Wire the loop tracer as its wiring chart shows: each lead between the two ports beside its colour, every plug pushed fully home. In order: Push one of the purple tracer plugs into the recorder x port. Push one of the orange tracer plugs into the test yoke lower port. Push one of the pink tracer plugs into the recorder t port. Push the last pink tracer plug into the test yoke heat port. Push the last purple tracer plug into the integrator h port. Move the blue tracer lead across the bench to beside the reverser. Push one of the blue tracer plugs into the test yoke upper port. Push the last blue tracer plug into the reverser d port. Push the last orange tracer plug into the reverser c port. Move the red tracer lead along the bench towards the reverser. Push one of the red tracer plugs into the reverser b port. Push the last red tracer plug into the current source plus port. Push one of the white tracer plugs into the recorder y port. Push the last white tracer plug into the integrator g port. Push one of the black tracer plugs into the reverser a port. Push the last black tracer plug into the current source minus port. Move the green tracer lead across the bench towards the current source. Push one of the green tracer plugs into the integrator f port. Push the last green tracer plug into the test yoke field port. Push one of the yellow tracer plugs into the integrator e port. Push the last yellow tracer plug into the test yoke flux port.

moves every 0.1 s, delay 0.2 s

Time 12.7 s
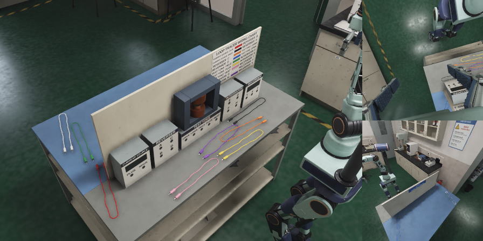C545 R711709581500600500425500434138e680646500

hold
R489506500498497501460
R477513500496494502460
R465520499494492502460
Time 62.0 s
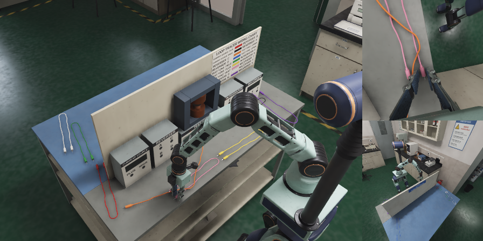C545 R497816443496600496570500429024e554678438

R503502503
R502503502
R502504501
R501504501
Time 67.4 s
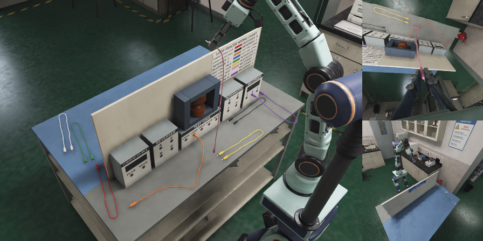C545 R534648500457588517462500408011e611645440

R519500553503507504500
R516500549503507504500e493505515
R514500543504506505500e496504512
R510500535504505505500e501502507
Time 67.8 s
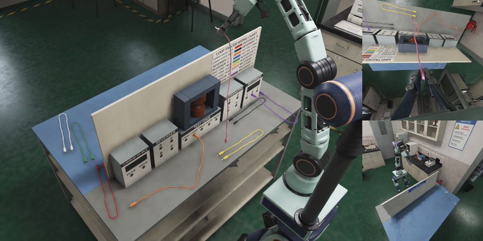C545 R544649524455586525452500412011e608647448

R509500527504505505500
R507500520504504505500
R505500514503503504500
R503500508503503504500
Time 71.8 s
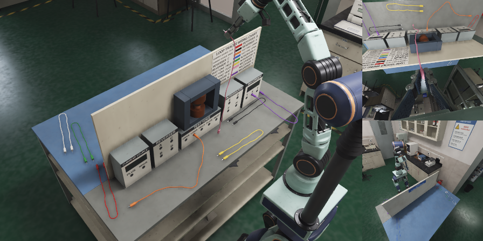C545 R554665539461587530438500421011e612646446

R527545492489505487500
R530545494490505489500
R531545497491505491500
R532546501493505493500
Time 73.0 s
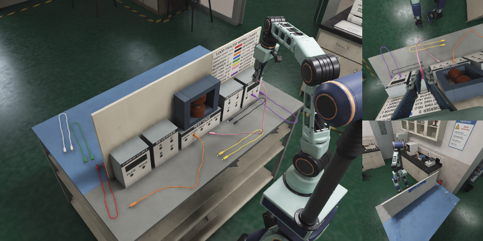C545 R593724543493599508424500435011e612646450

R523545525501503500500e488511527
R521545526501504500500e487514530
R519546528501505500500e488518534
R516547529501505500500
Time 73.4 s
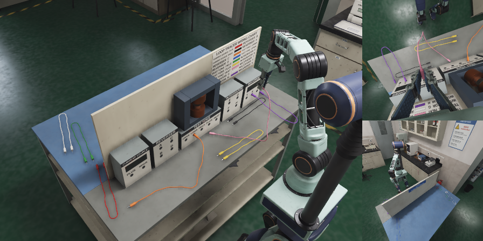C545 R604743553493599508421499439011e608650461

R512548529500505499500
R509547529500504499500
R508548529500503499500
R507548530500501499500
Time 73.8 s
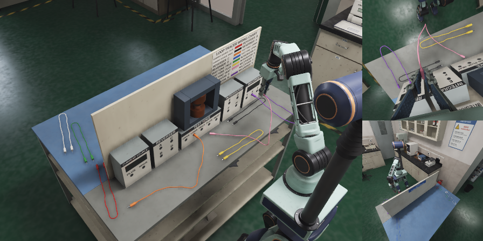C545 R611764565494600508417500445011e604660477

R505547530500498499500
R502546531500494500500
R500542530501492500500
R496535528501491500500
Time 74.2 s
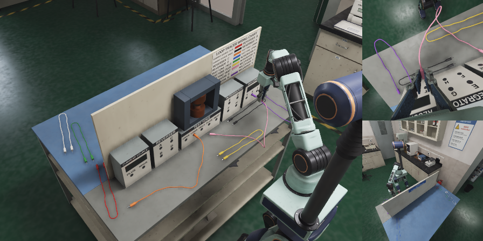C545 R614785578496600506417500444011e603675494

R491527525501492500500
R489518520501495500500
R489511515501497501500
R493504508
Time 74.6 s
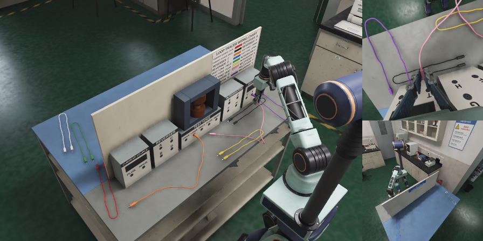C545 R613798588496600505424500435011e605690506

hold
R499499501
hold
hold
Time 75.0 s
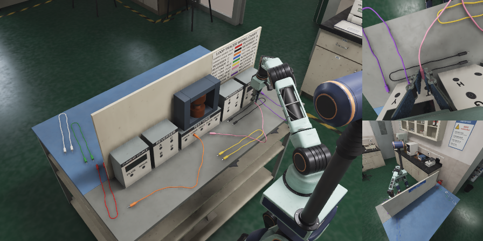C545 R610801592495600506425500433011e605695509

hold
hold
hold
hold
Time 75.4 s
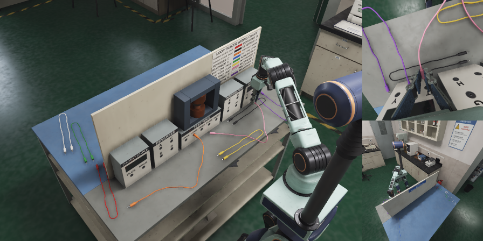C545 R610801592495600506425500433011e605695509

R498499502
R495499504
R494499506
R493500507
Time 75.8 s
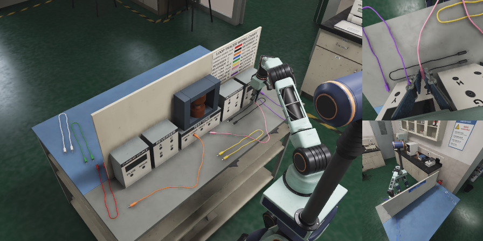C545 R610801593495600506425500434011e605695509

R493500508
R493500508
R494500507
R493499508
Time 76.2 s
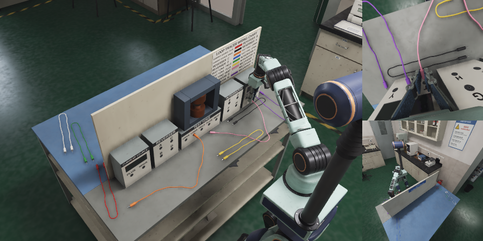C545 R607801596495600505425500433011e604699510

R492499509
R492499509
R491499510
R491499510
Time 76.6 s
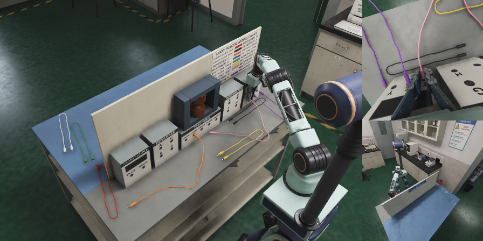C545 R605801598496600504425499434011e604703512

hold
hold
R496500505
R499500501e495490495
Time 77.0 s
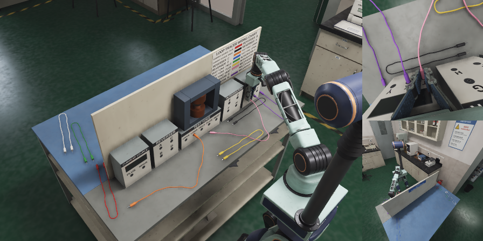C545 R604801599496600503425499433011e605706513

R500500499
R501499498
R501499498
hold
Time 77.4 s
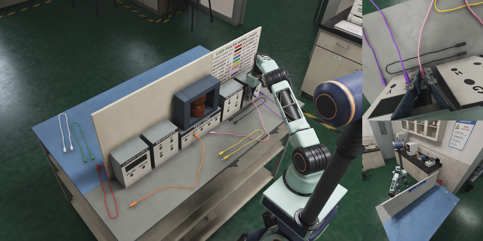C545 R604801598495600506425500434011e603703511

hold
R500499500
hold
hold
hold
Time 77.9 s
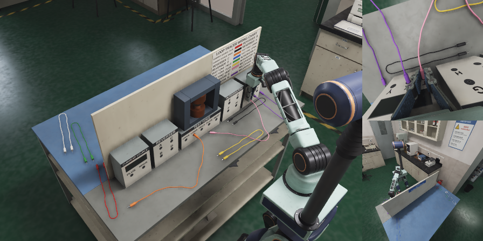C545 R604801598495600505425500433011e603703511

R500500500
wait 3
R500500500500500500514
R500500500500500500513
hold
hold
R500497499
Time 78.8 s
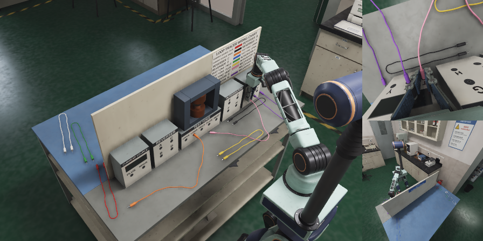C545 R604801599495600505425500433017e603703511

R502486495
R501476489501498500500
R492478476502494501500
R479488463502490502500
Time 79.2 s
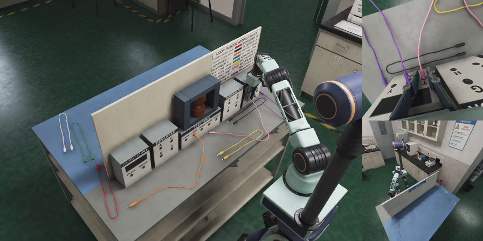C545 R605799598495600505425500433024e603701511

R467497457502487502500
R461503458502486503500
R456506458502485503500
R456505460501485503500e488481479
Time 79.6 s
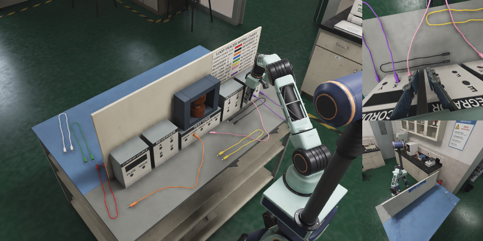C545 R597792584491599509435501424024e599683500

R454505460501484503500
R455506461501485504500
R456507461501485504500
R459507464501486504500
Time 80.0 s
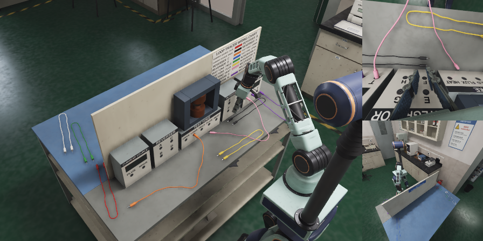C545 R578795566484598509454501411024e595674490

R462507467500487503500
R470507473500490503500
R479512482500493502500
R489515490500496501500
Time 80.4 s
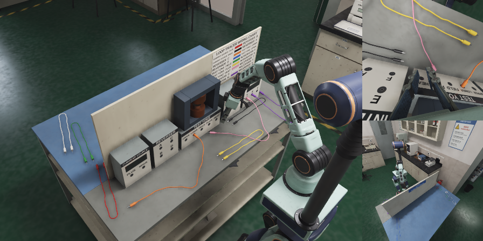C545 R559798550478597507474501404024e593670484

R495510496
hold
R500500500
hold
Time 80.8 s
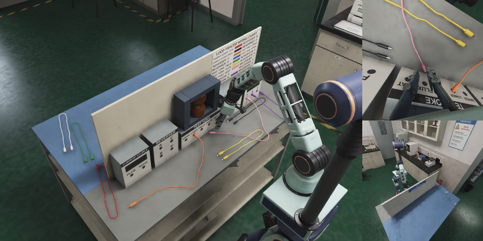C545 R553803545476597505481501402024e592671485

R500501500500499501500
R500503500500496501500
R499506500500494500500
R498511501500492500500e497509508
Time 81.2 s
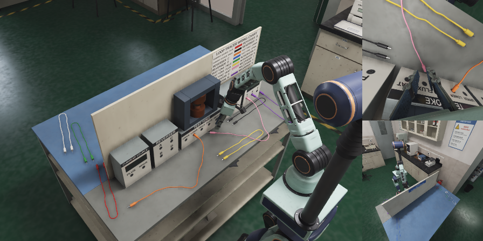C545 R553803545475597505481500402024e592671486

R499516500500492500500
R500520499500494500500
R500519500
R498516501
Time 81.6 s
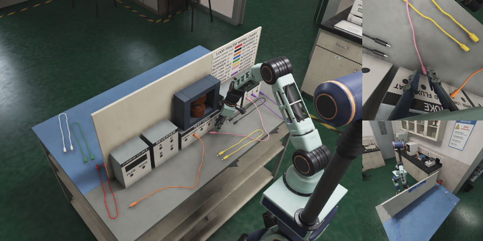C545 R553808545474597502492500400024e592674489

R495513500
R492508500
R491503500
R493500501
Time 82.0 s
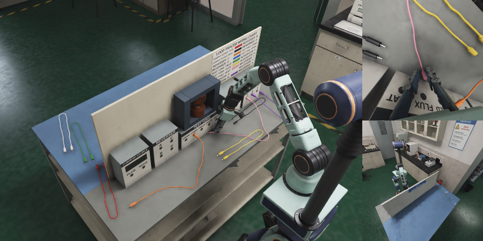C545 R552815545474597502494500400024e591679493

R495501501
hold
R499501500
hold
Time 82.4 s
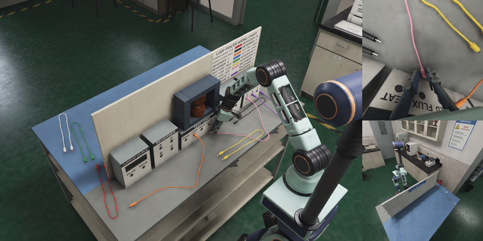C545 R549816545474597502494500400024e589680493

hold
R500501500500500500476
hold
hold
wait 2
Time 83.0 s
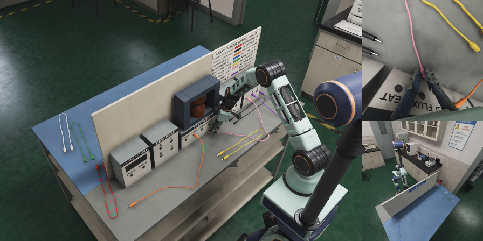C545 R548816545474597502494500400012e589681493

hold
R501499500
R507492499
R513482499500501500500
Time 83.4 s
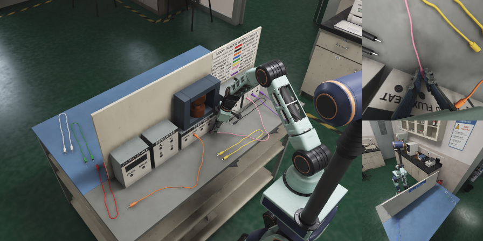C545 R548816545474597502494500400011e589681493

R515473499500505500500
R513470498499511500500
R512479496499518500500
R515488496500523500500
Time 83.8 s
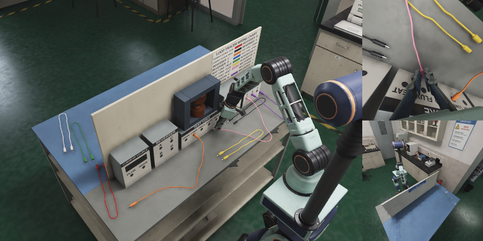C545 R554807545474596504489501401011e592675490

R516494495500525501500
R516494496500525501500
R514495497500524500500
R512496499500523500500
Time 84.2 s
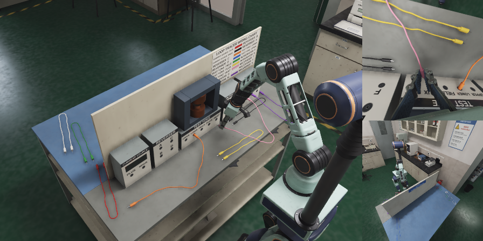C545 R560802543475596512455500411011e594667482

R506499503500520500500
R501502508500516500500e483505493
R494505512500509499500e482509499
R490506512e487510504
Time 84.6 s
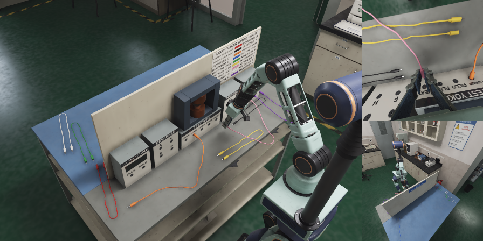C545 R564801543479596519431500427011e592664477

R493503508501501500500e493506503
hold
hold
hold
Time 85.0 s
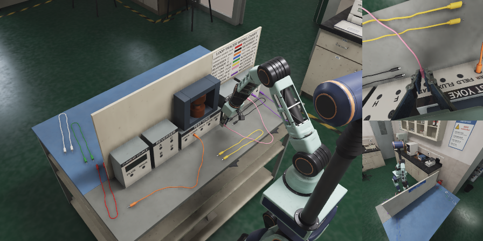C545 R561803547482596521425500434011e586668478

hold
R498500503
R496500506
R495501508
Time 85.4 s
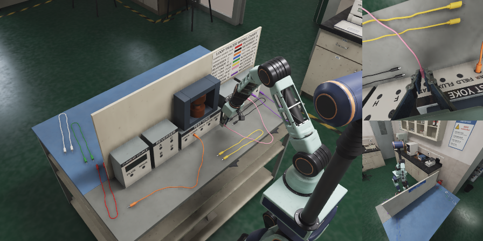C545 R561803547482596521425500434011e586668477

R493500508
R493500508
R493500508
R493500508
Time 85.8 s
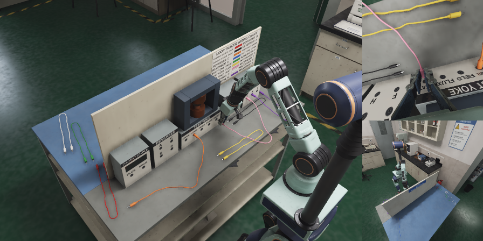C545 R558803551482596521425500434011e584670479

R493499508
R492499509
R492499509
R491499510
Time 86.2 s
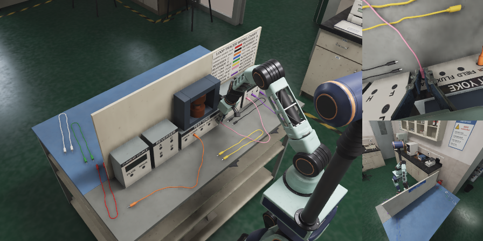C545 R556803553482596520425500434011e582672480

R491499510
hold
hold
R496499505
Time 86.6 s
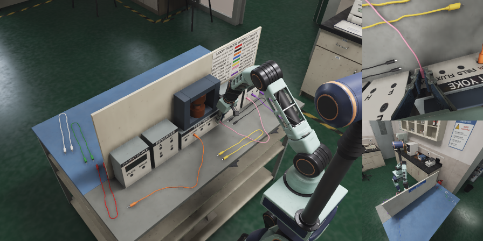C545 R555803554483597519425500434011e580674480

R499499501
R501499499
R502499498
hold
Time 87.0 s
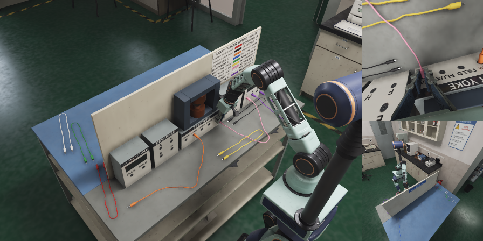C545 R555803554482596521425501434011e581673480

hold
R500499500
hold
hold
hold
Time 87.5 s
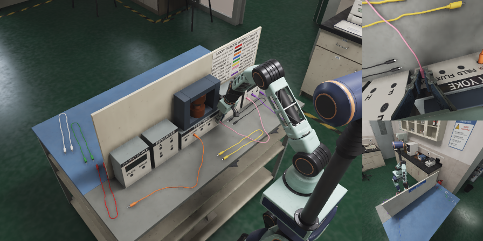C545 R555803554482596521425500434011e582672480

R500500500
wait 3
R500500500500500500514
R500500500500500500513
hold
hold
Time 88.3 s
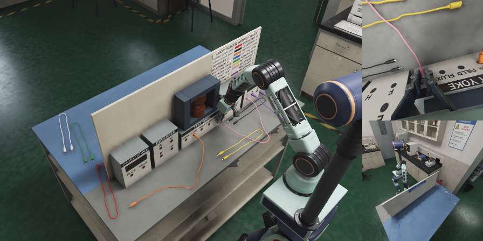C545 R555803554482596521425501434015e582672480

hold
R502492498
R504481494
R503474483498501499500
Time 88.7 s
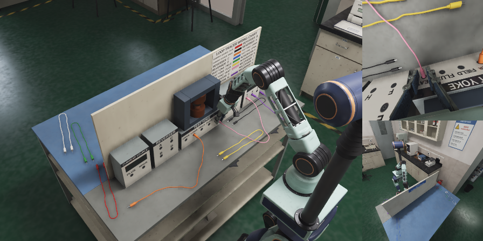C545 R556803554482596521425500434024e582672480

R498475470495502498500
R492480459492504497500
R489483452490505496500
R488486452490504495500
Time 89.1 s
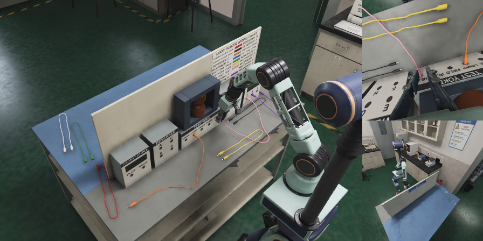C545 R556792545483597518424499435024e583666472

R489489458491504496500
R491491466492503497500
R493493474493502498500
R495496482495501498500
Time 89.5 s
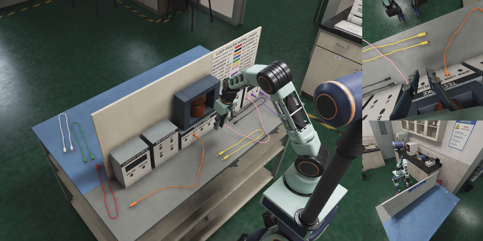C545 R551787526489599506420495441024e581661460

R498498493498501499500
hold
R500500500
hold
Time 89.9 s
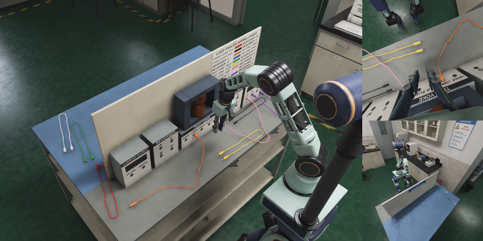C545 R549785520492600501418493443024e581660456

hold
hold
B500499500
B500496500
B501493500
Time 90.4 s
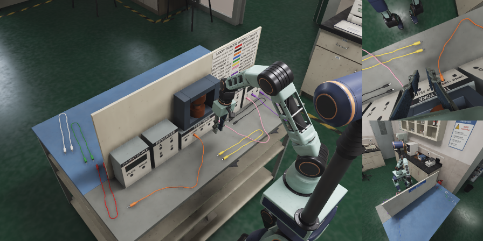C545 R549785520491600500418493443024e581660456

B501491500
B501489500
B501487500
B501484501
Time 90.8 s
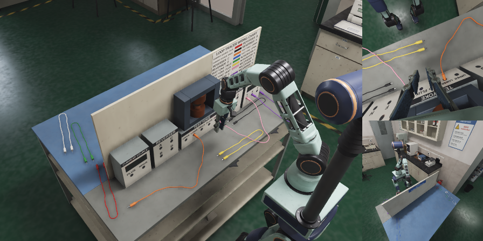C545 R551785522491600500418493443024e582660458

B502482501
B502480500
B502478500
B502475500
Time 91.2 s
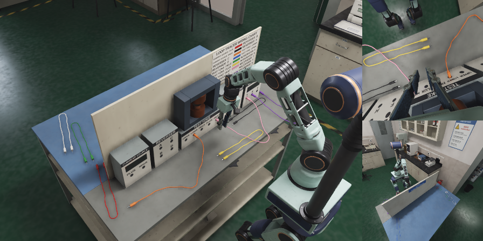C545 R556785527491600500418493442024e587660463

B502474500
B502472501
B503470501
B503469501
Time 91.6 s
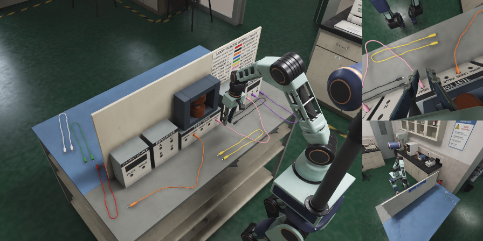C545 R564785535491600500418493442024e594660471

B503468500
B503465500
B503464500
B503464501
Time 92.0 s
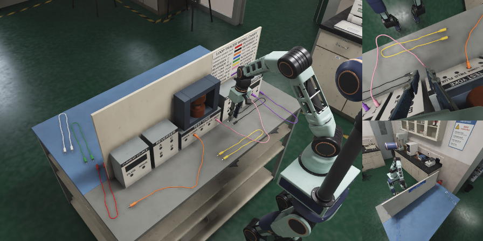C545 R572785543491600500419493442024e603660480

B504462501
B504461501
B503461500
B503460501
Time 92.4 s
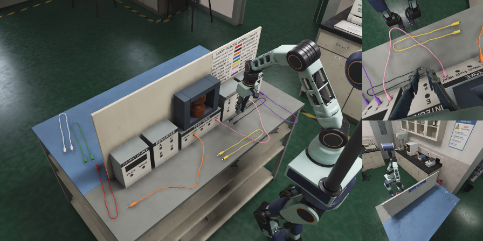C545 R583785555491600500419493442024e614660492

B504459501
B504459501
B504459500
B503461500
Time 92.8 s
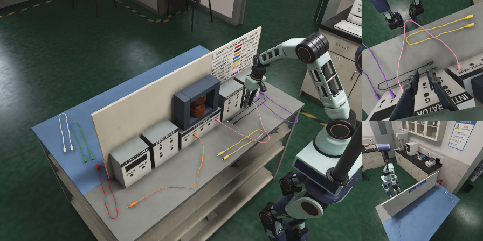C545 R596785569491600500419493442024e626660504

B503461501
B503461501
B504460501
B504461500
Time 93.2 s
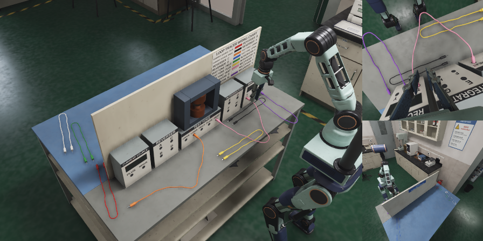C545 R608785582491600500419493442024e638660517

B503463500
B503464501
B503465501
B503466501
